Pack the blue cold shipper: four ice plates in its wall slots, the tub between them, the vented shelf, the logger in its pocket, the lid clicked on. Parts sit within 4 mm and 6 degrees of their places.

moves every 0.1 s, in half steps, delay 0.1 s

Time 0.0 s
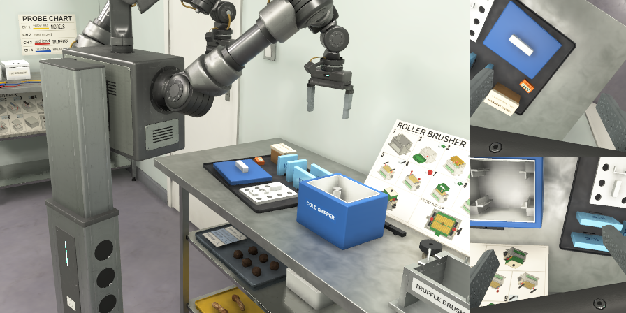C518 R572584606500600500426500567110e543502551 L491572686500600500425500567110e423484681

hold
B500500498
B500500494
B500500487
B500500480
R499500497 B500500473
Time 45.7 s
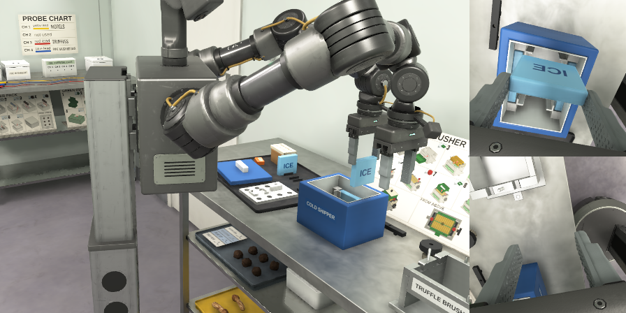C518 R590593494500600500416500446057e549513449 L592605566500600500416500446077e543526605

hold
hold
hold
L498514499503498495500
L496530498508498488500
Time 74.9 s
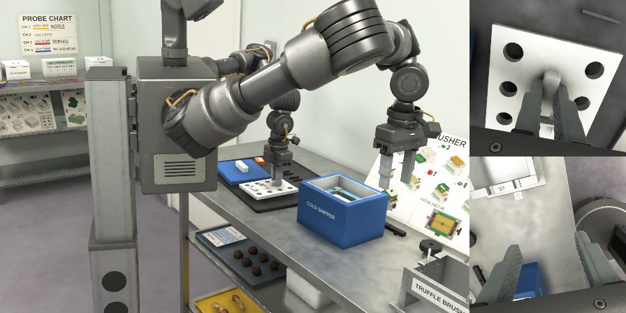C518 R590593495500600500416500446057e549513449 L541653643500600500547500412013e522558693

L517394480500484500500
L532400463502468501500e518422464
L549414444502454501500e535416439
L558432433500448500500e541428429
L559444431499446502500e538448430
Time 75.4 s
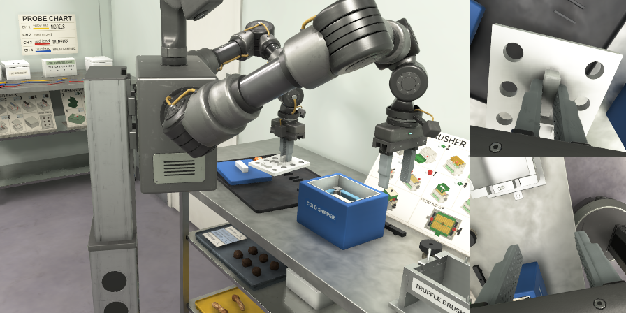C518 R589593495500600500416500446057e549513449 L549628634500600501569500427013e524537686

L558448431500444500500
L552458432500444500500
L550466431498444499500e533474431
L547476434498444499500e528472427
L545482433500442500500e530482428
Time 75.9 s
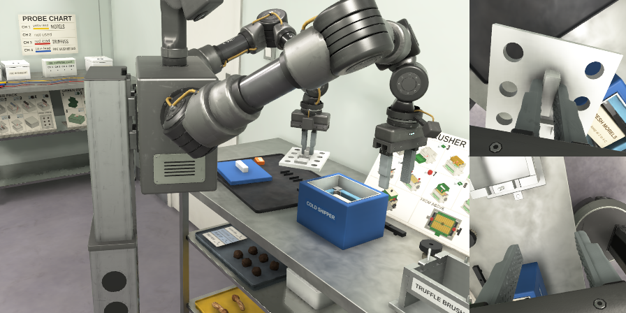C518 R590593495500600500416500446057e549513449 L563617615500600500596500470013e534527667

L541490431500442500500e533500431
L539496432500444500500e531508435
L537502436501444498500
L535506435499444497500
L530510437498448499500e519506436
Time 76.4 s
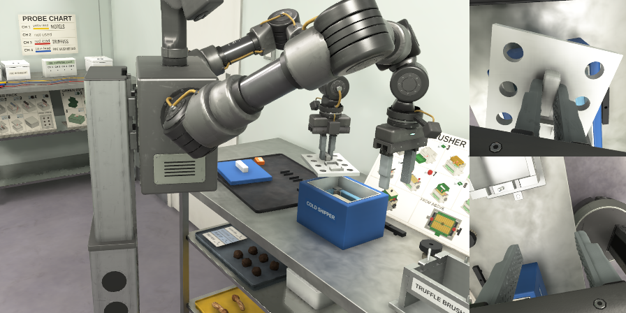C518 R590593495500600500416500446057e549513449 L573615599499600501598500518013e541527648

L525510446500454500500e514500437
L521508459500464500500e511504452
L514506471498476499500
L506504488498488499500
L501500498
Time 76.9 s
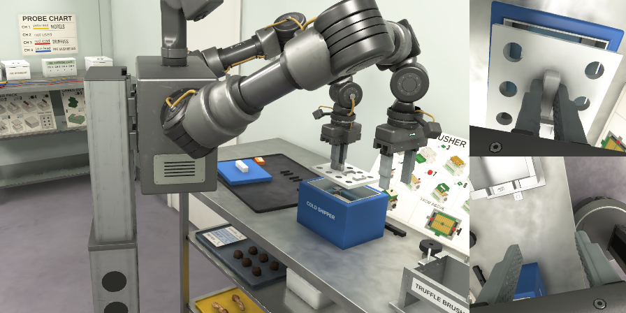C518 R590593494500600500416500446057e549513449 L579618585500600500584500554013e545529634

hold
hold
L498516499
L499534502
L499540502498500499500
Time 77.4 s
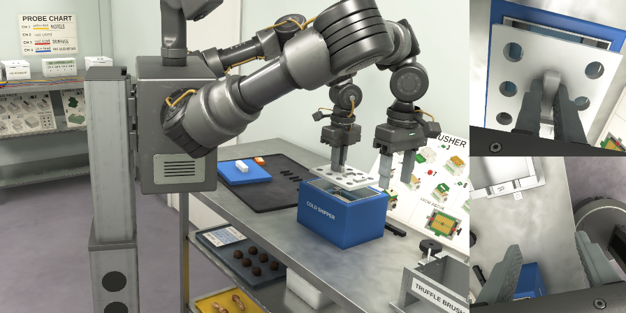C518 R589593494500600500416500446057e549513449 L579620586500600500584500554013e546530634

L501534503
L499526502
L499518502
L498518499
L500520500
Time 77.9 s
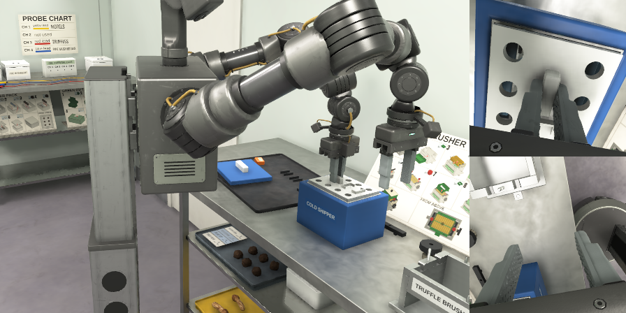C518 R590593495500600500416500446057e549513449 L579628586500600499584501554013e548536635

L500526500501500498500
L500528500
L498528499
L500524500
L498516499
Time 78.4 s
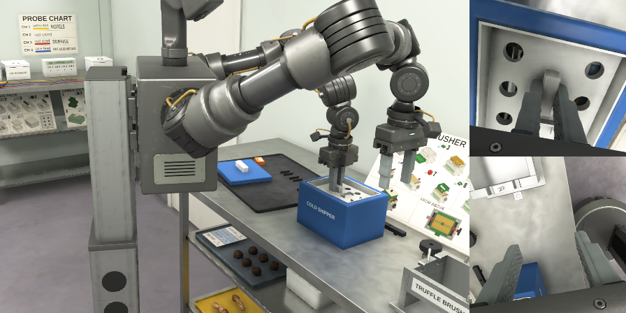C518 R590593495500600500416500446057e549513449 L579634586501600500584500554013e549541634

hold
hold
L500500500500500500517
hold
hold
hold
